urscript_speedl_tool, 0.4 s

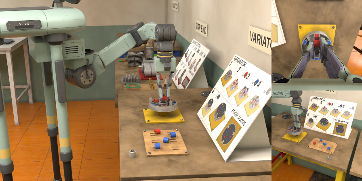R 112 437 1379, 0 100 0, -100 0 -6, 16. Base. Camera 555, 0 30 96, 100 1 0

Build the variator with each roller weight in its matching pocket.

speedl(in_tool([-0.001, 0.002, 0.051, 0.00, 0.00, 0.00]), a=5)
rq_move(228)
set_base([0.000, 0.000, 0.000])
